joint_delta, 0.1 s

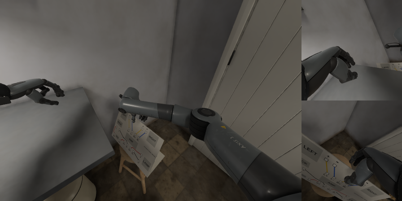R joints 80 13 -75 67 63 -92 113, 616 90 706, -23 21 -95, 69 -65 -32, 47, tips 17 15 124, 26 78 125, 6 79 124, -15 79 121. L joints 46 147 -65 133 27 10 98, 488 400 968, 42 -16 -89, -90 2 -43, 22, tips 17 -28 123, 25 -66 125, 6 -66 124, -13 -40 66. Torso joints 441. Base. Head 0 36. Camera 138 0 1211, 81 0 -59, 0 -100 0

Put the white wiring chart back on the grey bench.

R487490491500489510512500t500500500i500500499m500500500r500500500 L500500500500500499500499t500499499i500499500m500500500r500500500 B500500500
